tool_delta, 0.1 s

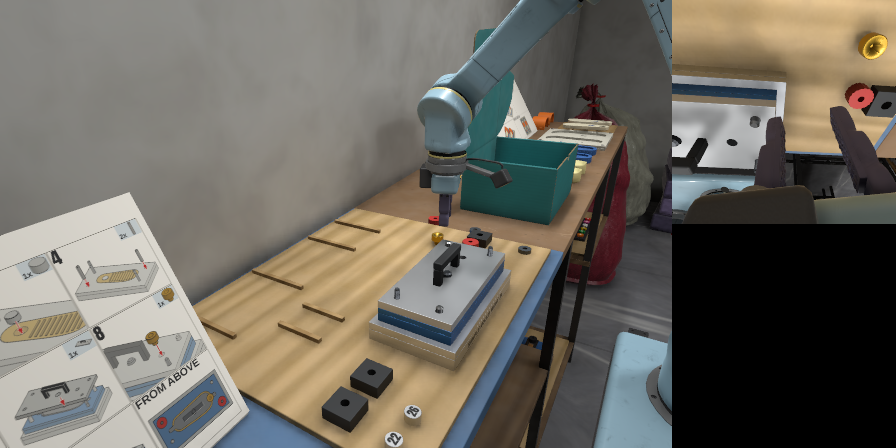R 176 321 739, 0 100 -1, 32 1 95, 36. Camera 432, -2 40 92, 100 5 0

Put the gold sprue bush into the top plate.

R502532513500500448500
